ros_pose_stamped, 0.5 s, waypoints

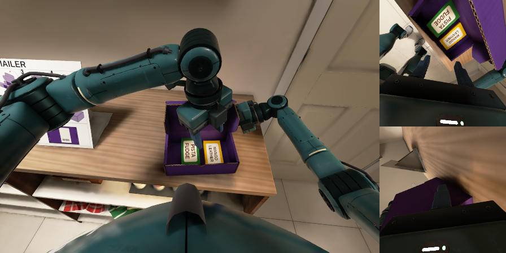R 535 -117 53, -4 90 -44, -3 -44 -90, 0. L 376 -52 200, 6 -15 -99, 62 -77 16, 60. Base. Head -1 48. Camera 108 -1 526, 67 -1 -74, -1 -100 0
right_pose: {position: {x: 0.5345, y: -0.1171, z: 0.0527}, orientation: {x: -0.848, y: 0.005, z: 0.024, w: 0.529}}
right_gripper: {position: 0.0000}
left_pose: {position: {x: 0.3762, y: -0.0521, z: 0.1998}, orientation: {x: 0.941, y: 0.329, z: 0.001, w: 0.083}}
left_gripper: {position: 0.0597}
base: {forward: 0.0000, left: 0.0000, turn_left: 0.000}
head: {pan: -0.014, tilt: 0.833}

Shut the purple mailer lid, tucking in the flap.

right_pose: {position: {x: 0.5343, y: -0.1171, z: 0.0523}, orientation: {x: -0.849, y: 0.006, z: 0.024, w: 0.529}}
left_pose: {position: {x: 0.4111, y: -0.0566, z: 0.2583}, orientation: {x: 0.787, y: 0.578, z: -0.155, w: 0.152}}
base: {forward: -0.0001, left: -0.0001, turn_left: 0.000}
head: {pan: -0.016, tilt: 0.833}
